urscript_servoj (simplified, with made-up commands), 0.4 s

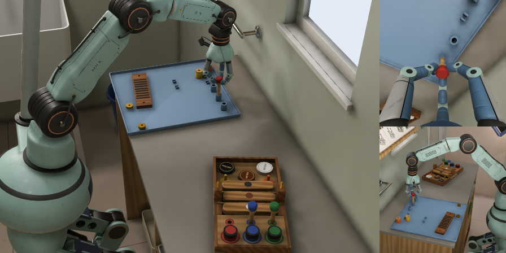R joints -16 30 73 -3 66 19, 547 158 95, 0 0 -100, 100 -4 0, 20, tips 0 -19 146, 15 8 146, -15 9 146. Torso joints 164. Base. Camera -55 -1416 1189, 24 75 -61, 95 -30 0
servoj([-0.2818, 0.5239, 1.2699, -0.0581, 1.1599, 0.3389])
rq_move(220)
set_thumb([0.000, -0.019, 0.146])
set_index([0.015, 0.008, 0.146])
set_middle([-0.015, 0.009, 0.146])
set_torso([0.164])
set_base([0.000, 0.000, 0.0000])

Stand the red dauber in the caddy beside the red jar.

servoj([-0.2844, 0.5000, 1.2243, -0.0570, 1.2295, 0.3374])
rq_move(247)
set_thumb([0.000, -0.012, 0.143])
set_index([0.006, 0.003, 0.142])
set_middle([-0.006, 0.003, 0.141])
set_base([0.000, 0.000, 0.0001])
